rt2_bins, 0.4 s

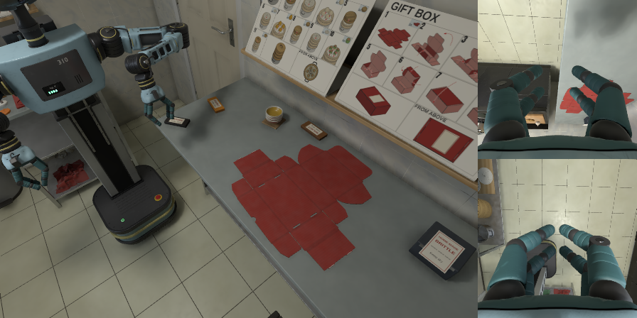R 408 -235 1000, 34 0 -94, 0 -100 0, 5, tips 19 -11 131, 19 10 131, -19 10 131, -19 -10 131. L 408 234 1001, 34 0 -94, 0 100 0, 40, tips 19 28 131, 19 -28 131, -19 -28 131, -19 28 131. Base. Camera 1284 -45 1703, -54 39 -75, 64 77 -6

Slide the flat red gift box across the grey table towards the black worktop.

0 128 128 128 128 128 128 244 128 128 128 128 128 128 128 128 128 128 128 128 128 128 128 128 128 128 164 128 128 128 128 128 128 128 128 128 128 128 128 176 81 157
